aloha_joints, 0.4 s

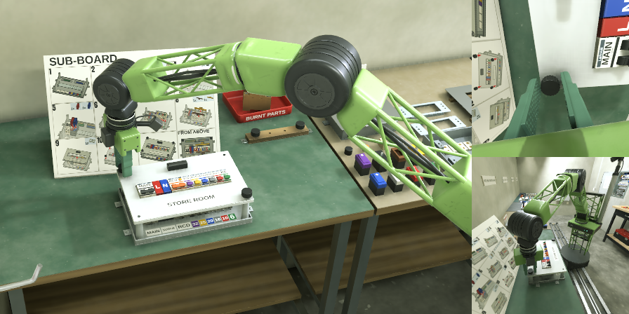R joints -11 55 59 0 67 130, 1070 203 77, 0 0 -100, -88 48 0, 31. Torso joints 566. Base. Camera 176 1213 1165, 40 -68 -61, -84 -54 5
[-0.198, 0.953, 1.025, 0.000, 1.163, 2.265, 0.30, 0.566, 0.000, 0.000, 0.000]

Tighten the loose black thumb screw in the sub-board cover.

[-0.199, 0.953, 1.025, 0.000, 1.163, 1.616, 0.30, 0.566, 0.000, 0.000, 0.000]
